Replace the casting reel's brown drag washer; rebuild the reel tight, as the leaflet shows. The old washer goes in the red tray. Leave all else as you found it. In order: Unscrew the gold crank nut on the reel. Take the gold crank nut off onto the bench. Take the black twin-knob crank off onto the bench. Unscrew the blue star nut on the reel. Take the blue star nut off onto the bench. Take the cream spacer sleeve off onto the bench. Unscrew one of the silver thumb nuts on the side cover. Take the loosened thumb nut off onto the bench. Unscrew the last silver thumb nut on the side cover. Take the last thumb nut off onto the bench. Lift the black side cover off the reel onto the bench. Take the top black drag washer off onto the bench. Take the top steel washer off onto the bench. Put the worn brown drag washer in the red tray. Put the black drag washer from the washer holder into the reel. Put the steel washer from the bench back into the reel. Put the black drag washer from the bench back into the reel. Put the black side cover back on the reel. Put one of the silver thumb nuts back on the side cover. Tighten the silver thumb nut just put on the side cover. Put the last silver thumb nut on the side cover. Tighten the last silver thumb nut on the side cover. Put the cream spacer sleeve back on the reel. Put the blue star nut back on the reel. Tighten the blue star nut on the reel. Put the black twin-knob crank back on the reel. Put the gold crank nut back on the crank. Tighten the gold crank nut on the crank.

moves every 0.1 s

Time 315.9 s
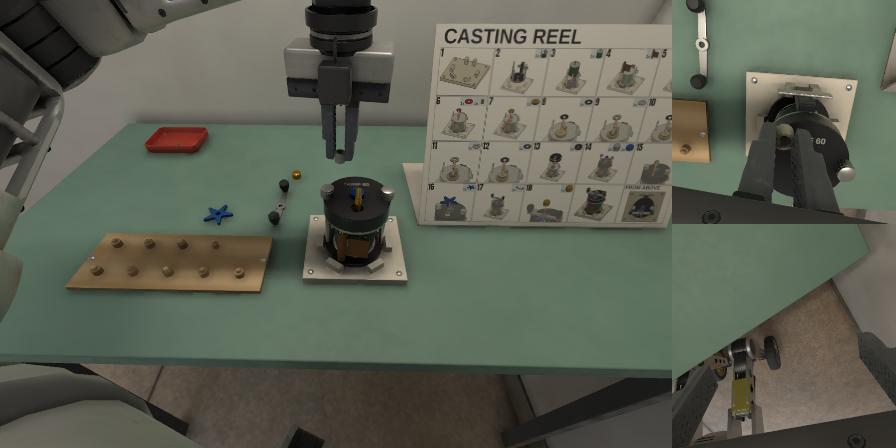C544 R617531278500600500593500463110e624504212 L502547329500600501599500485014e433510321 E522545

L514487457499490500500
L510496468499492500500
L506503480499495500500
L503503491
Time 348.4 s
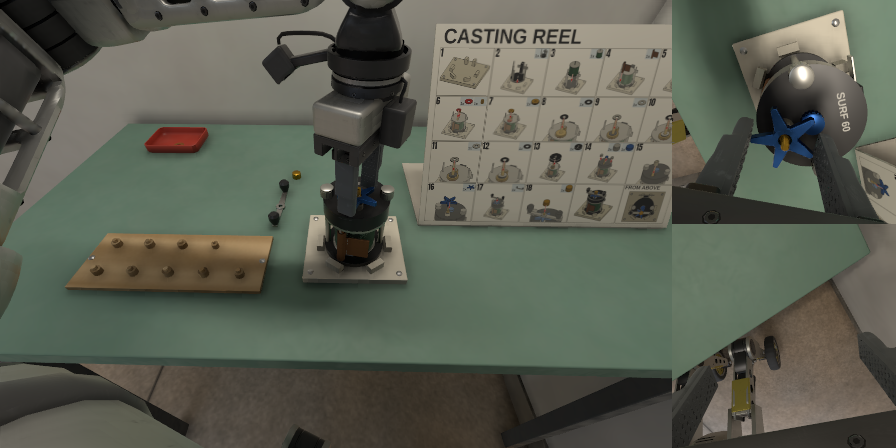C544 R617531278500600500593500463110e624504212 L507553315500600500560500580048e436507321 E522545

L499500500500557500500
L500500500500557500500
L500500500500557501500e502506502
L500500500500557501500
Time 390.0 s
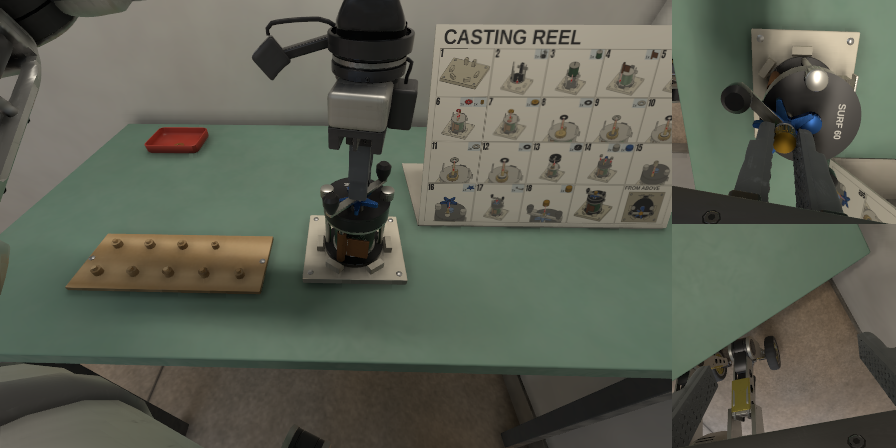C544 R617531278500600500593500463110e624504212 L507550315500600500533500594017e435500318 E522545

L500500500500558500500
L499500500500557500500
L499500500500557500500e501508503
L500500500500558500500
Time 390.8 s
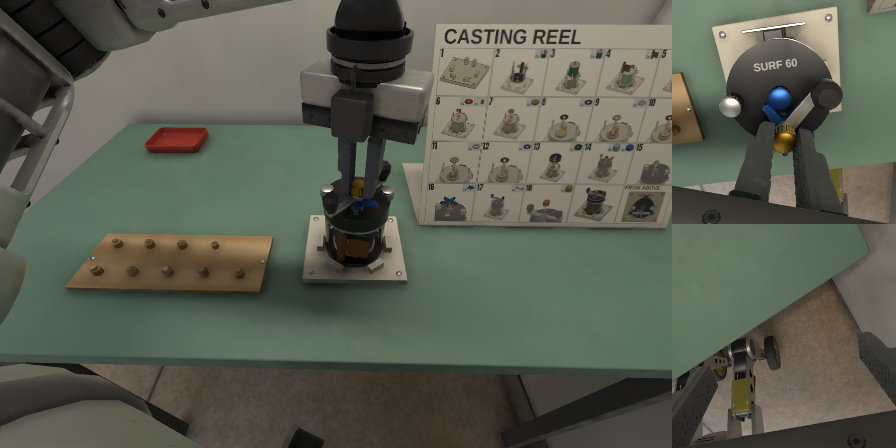C544 R617531278500600500593500463110e624504212 L507549315500600500587500451017e437508321 E522545

L500500500500557500500e501507502
L500500500500554500510
L500500500500534500500
hold
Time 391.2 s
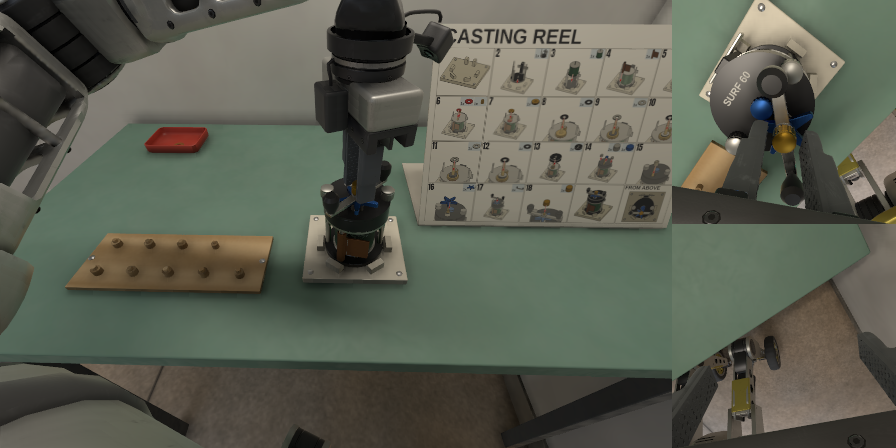C544 R617531278500600500593500463110e624504212 L507549315500600500534500406027e437511322 E522545

L500500500
L500500500500496500500
L500500500500476500500
L500500500500454500500e497492498
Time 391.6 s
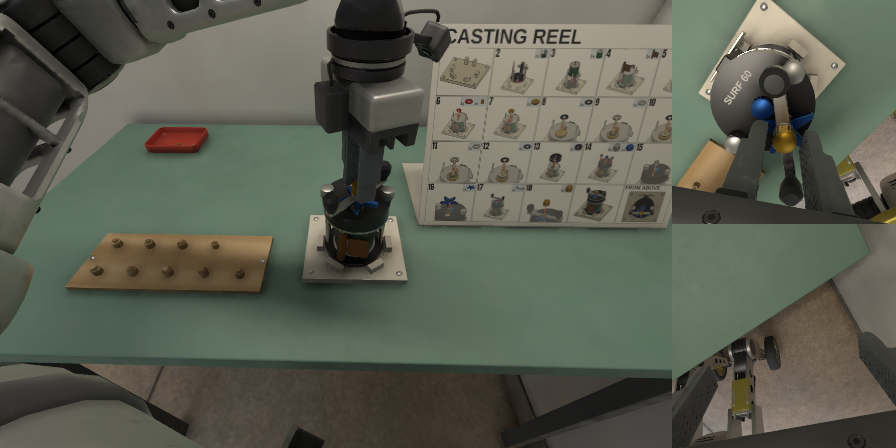C544 R617531278500600500593500463110e624504212 L507549315500600500546500411027e437511322 E522545

L500500500500444500500
L500500500500442500500e498490497
L501500500500441500500
L500500500500441500500
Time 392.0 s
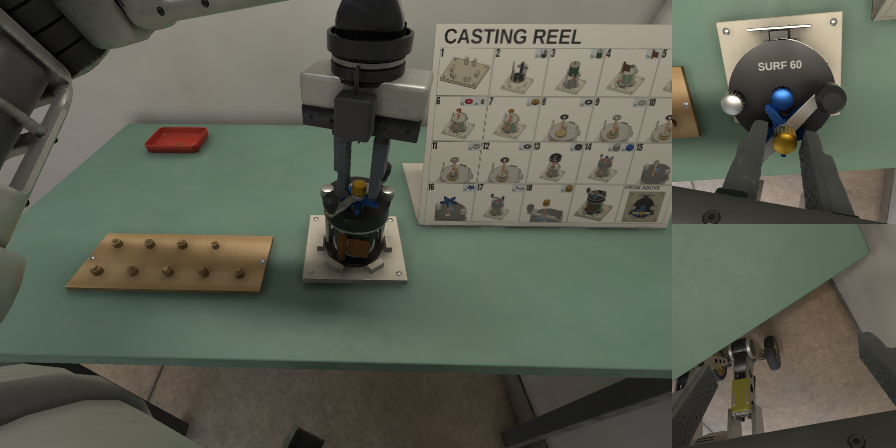C544 R617531278500600500593500463110e624504212 L507549315500600500598500478027e436507321 E522545

L500500500500442500500e498490497
L500500500500442500500
L501500500500442500500
L500500500500442500500e499489496
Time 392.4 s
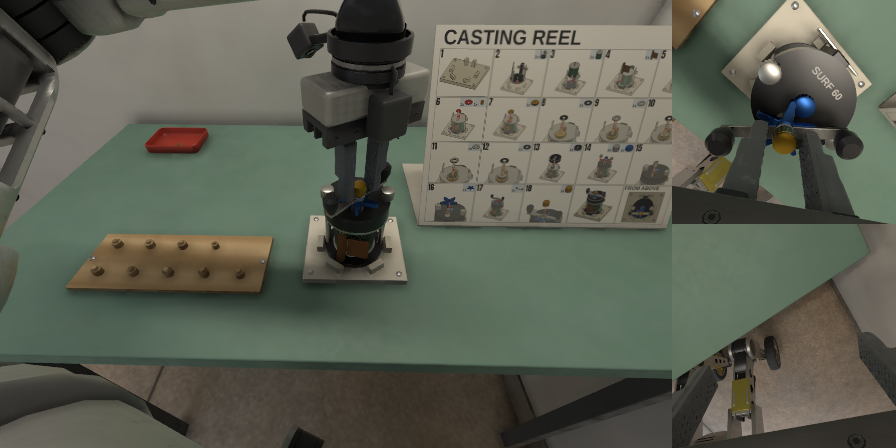C544 R617531278500600500593500463110e624504212 L507550315500600500579500561027e436504320 E522545

L500500500500442500500
L500500500500442500500
L500500500500442500500e500489495
L500500501500442500500
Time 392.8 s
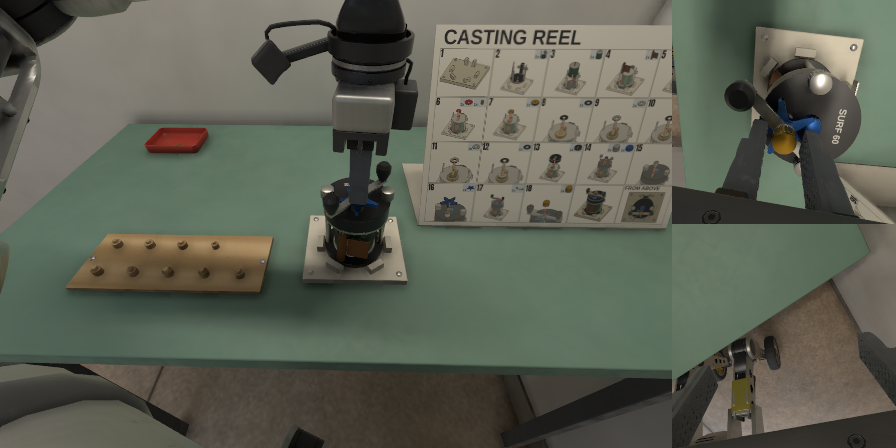C544 R617531278500600500593500463110e624504211 L507550315500600500503500600027e435499318 E522545

L500499501500442500500
L500500500500442500500e500488495
L500500500500442500500
L500500500500442500500e500487494
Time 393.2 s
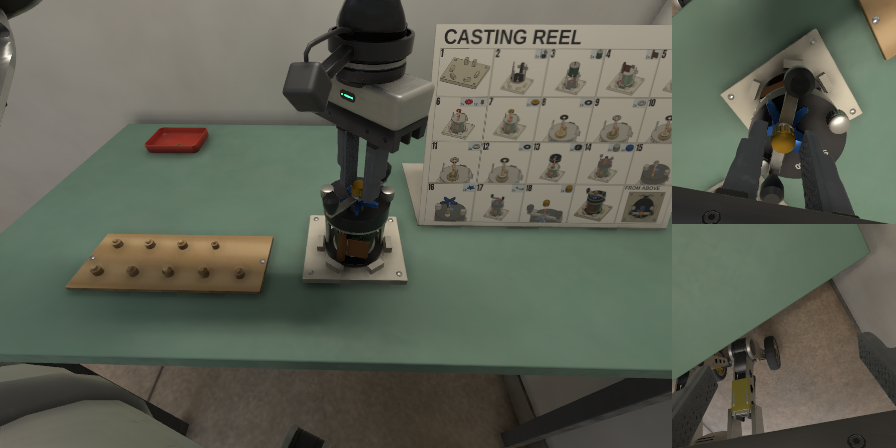C544 R616531278500600500593500463110e624504212 L507550315500600500425500566027e435494316 E522545

L500500500500442500500
L500499500500442500500e500487493
L499500500500442500500
L499500500500442500500e500487492
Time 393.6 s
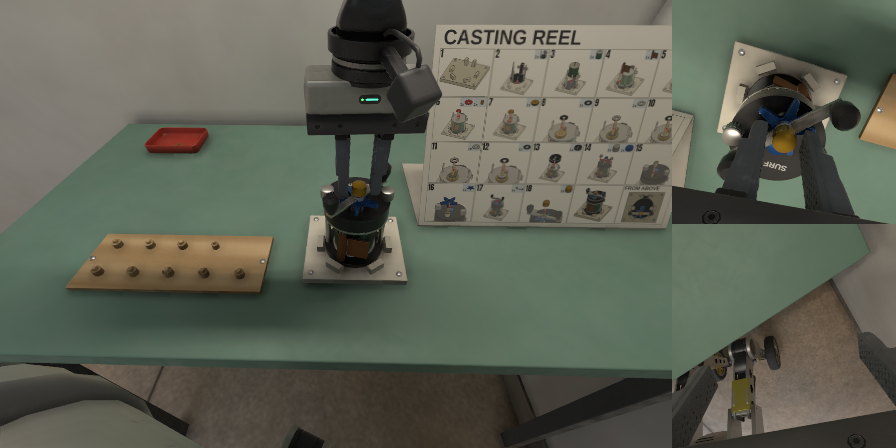C544 R617531278500600500593500463110e624504212 L507550315500600500401500485027e435489313 E522545

L500500500500442500500
L500500500500442500500e502485490
L500500500500442500500
L500500499500446500500
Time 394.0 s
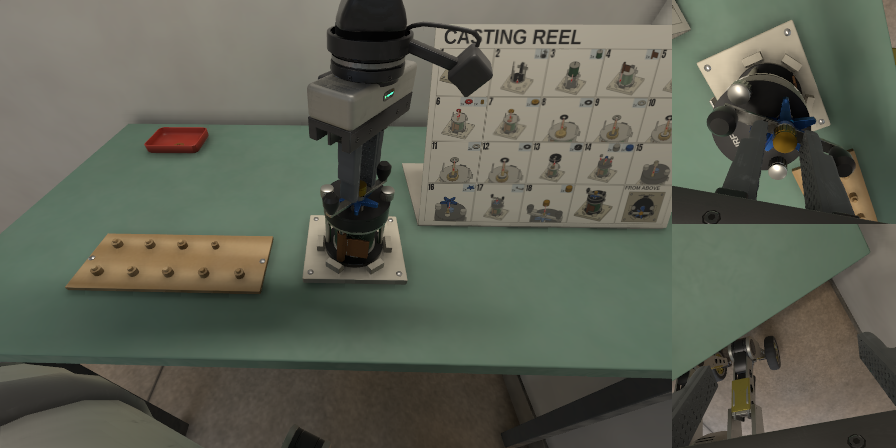C544 R617531278500600500593500463110e624504212 L507550315500600500449500414027e436482309 E522545

L500500499501466500500
L500500500501488500500
L500500500500498500500
hold
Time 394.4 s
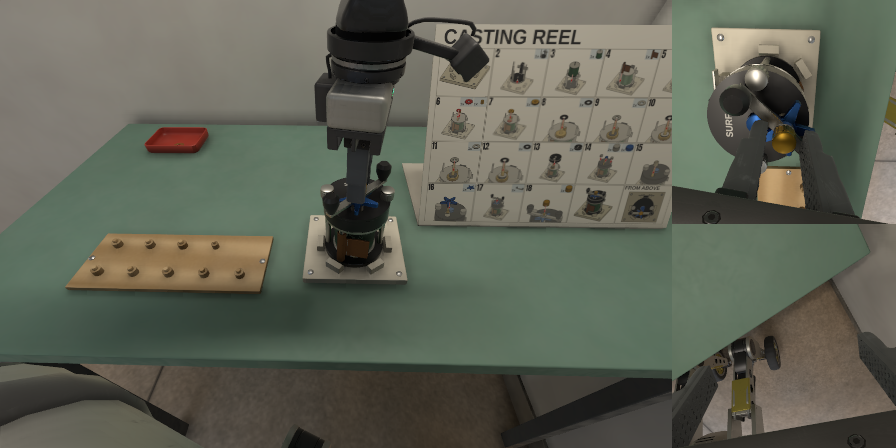C544 R617531278500600500593500463110e624504212 L507550315500600500477500403027e437480307 E522545

L500500500500500500474
hold
hold
hold
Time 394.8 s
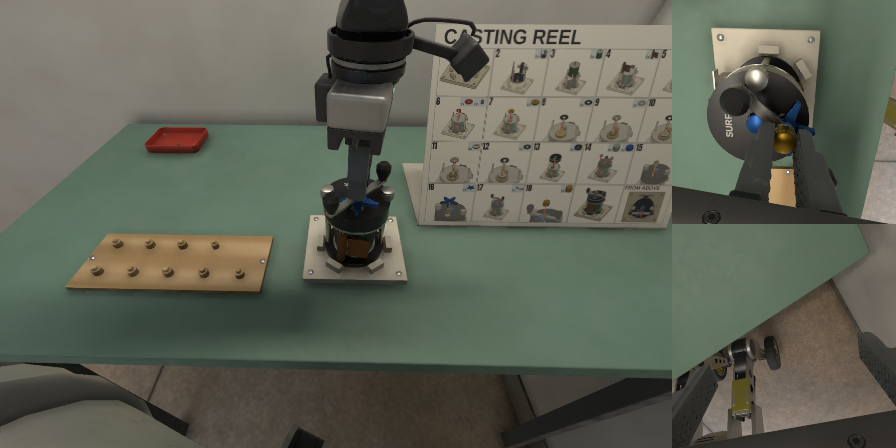C544 R617531278500600500593500463110e624504212 L507550315500600500477500403016e437480307 E522545

L499500500500504500500
L500500500500523500500e498505503
L500500500500543500500
L500500501500552500500e497513509
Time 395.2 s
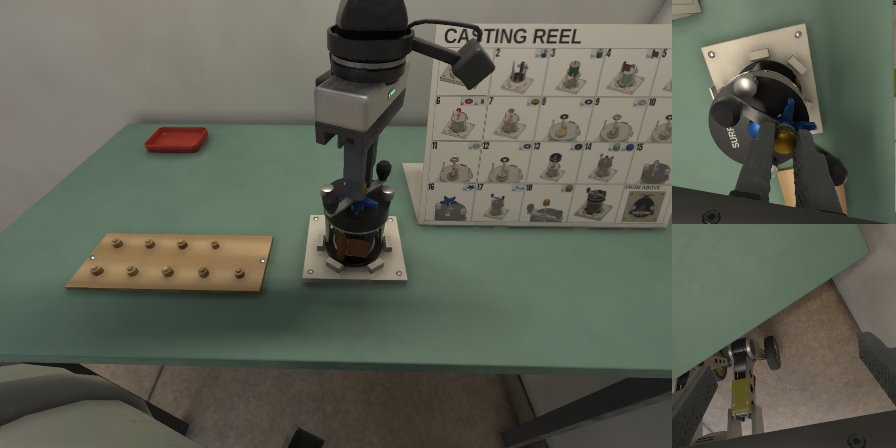C544 R617531278500600500593500463110e624504212 L507549315500600500446500416016e436482309 E522545

L500500501500554500500
L500500500500554500500
L500500500500554500500e498511507
L500500500499554500500
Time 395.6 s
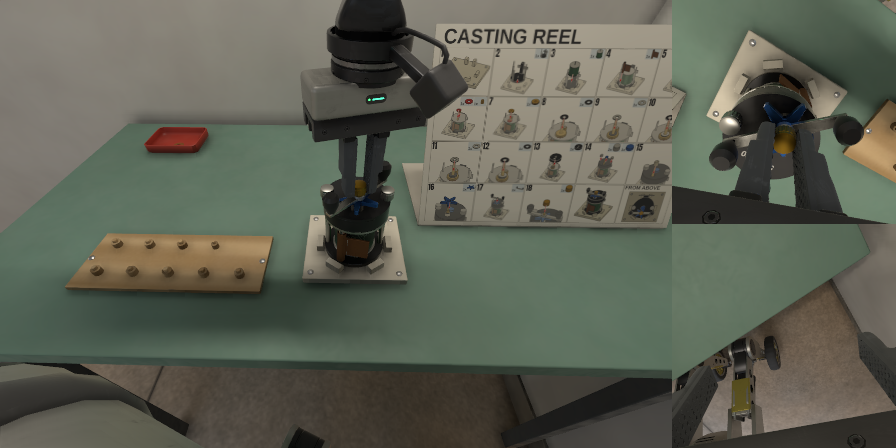C544 R616531278500600500593500463110e624504211 L507550315500600501402500481016e435488313 E522545

L500500500499554500500
L500500500500554500500e500511506
L500500500500554500500
L500500500500554500500
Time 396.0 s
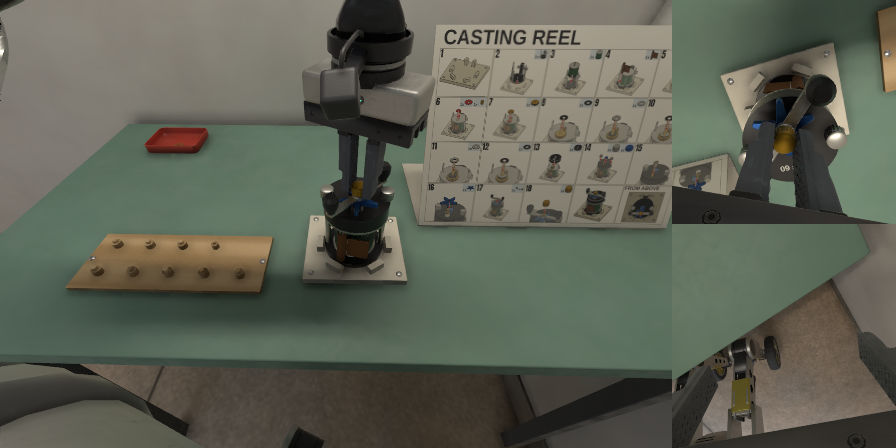C544 R617531278500600500593500463110e624504212 L507550315500600500419500559016e435494316 E522545

L500500500500554500500e500509504
L500500500500554500500
L500500500500554500500
L500500500500554500500e501509504
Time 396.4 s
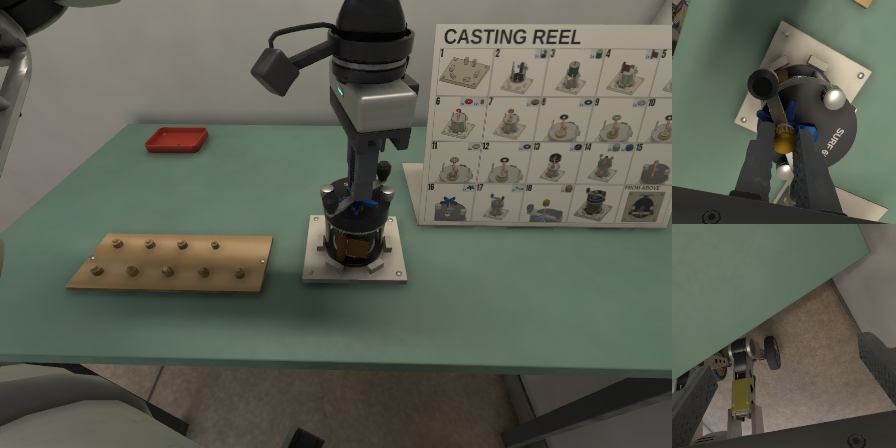C544 R617531278500600500593500463110e624504212 L507550315500600500488500599016e435498318 E522545

L500500500500554500500
L500500500500554500500
L500500500500554500500e501508503
L500500500500554500500
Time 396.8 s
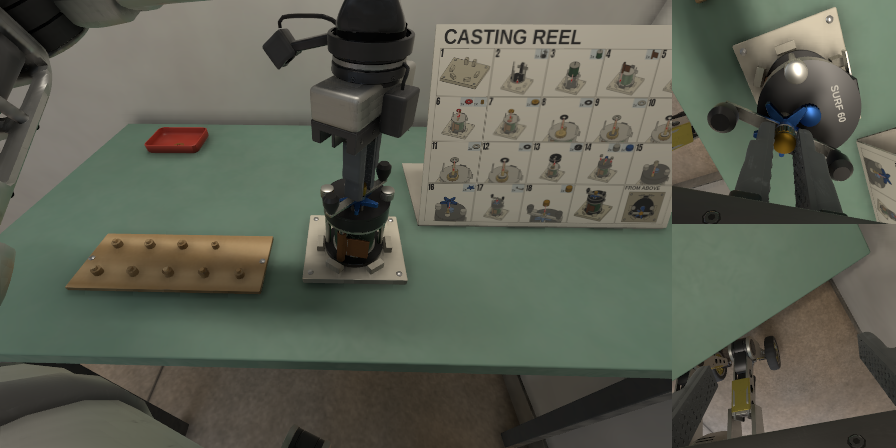C544 R617531278500600500593500463110e624504212 L507550315500600500564500577016e436502319 E522545

L500500500500554500500
L499500500500554500500e501506502
L499500500500554500500
L499500500500554500500
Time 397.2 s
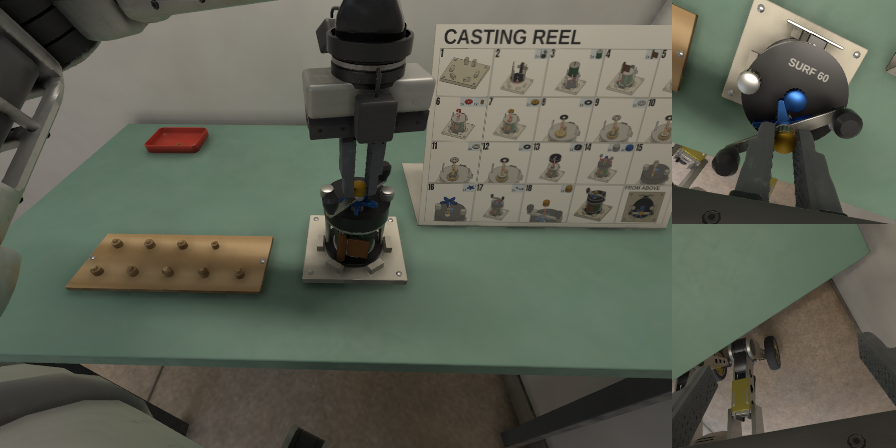C544 R616531278500600500593500463110e624504212 L507550315500600500600500506016e436506321 E522545

L500500500500554500500
L500500500500554500500e501507502
L499500500500554500500
L499500500500554500500
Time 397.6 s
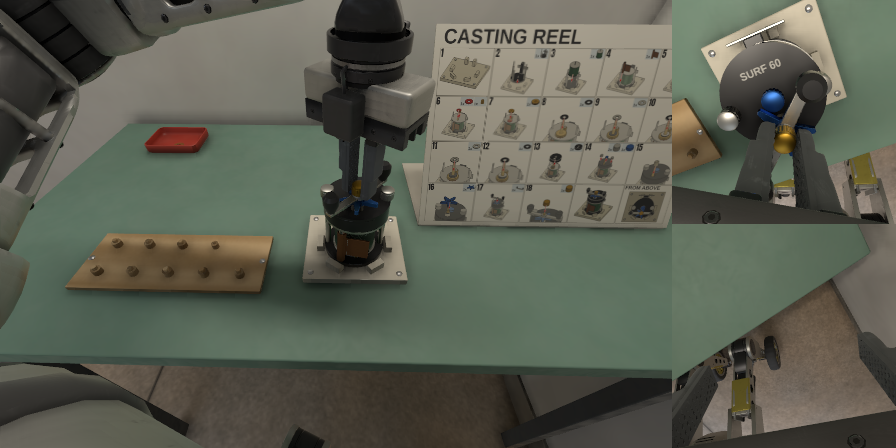C544 R617531278500600500593500463110e624504212 L507550315500600500573500431016e437510322 E522545

L499500500500551500510e501507502
L500500500500532500500
L500500500500507500500
L500500500500477500500
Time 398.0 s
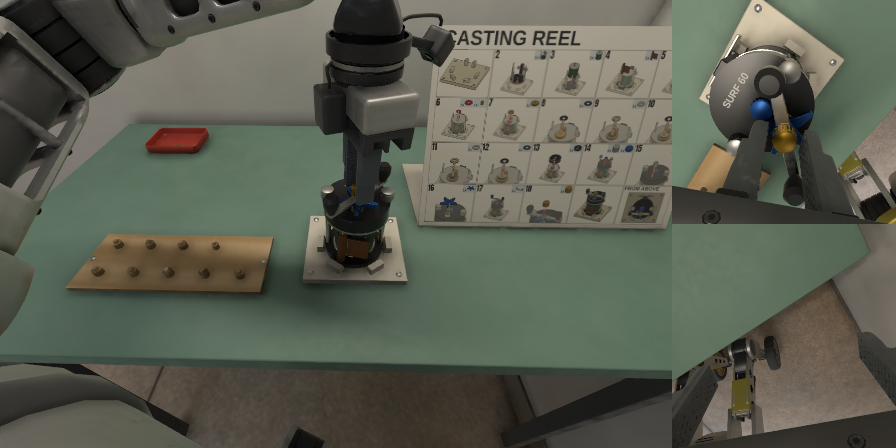C544 R617531278500600500593500463110e624504211 L507550315500600500534500406026e437512322 E522545

L500500500500454500500e498493498
L501500500500444500500
L501500500500442500500e498490497
L501500500500442500500
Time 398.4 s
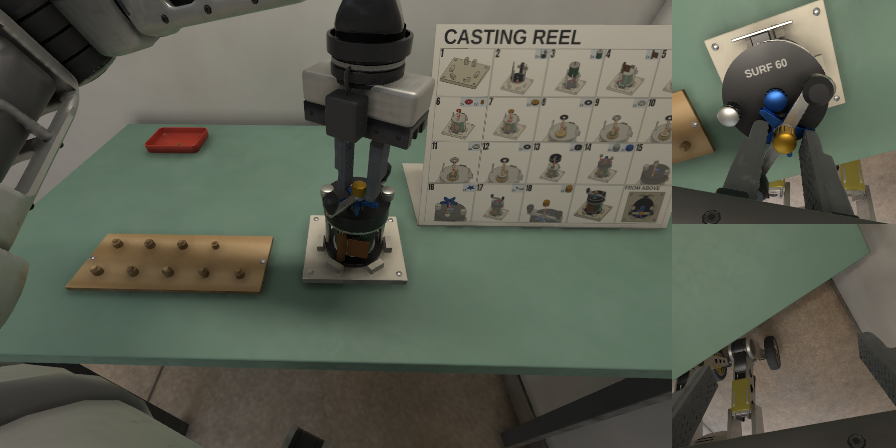C544 R617531278500600500593500463110e624504212 L507550315500600500590500456026e437508321 E522545

L500500500500441500500
L500500499500441500500e498490497
L500500500500442500500
L500500500500442500500e498488496
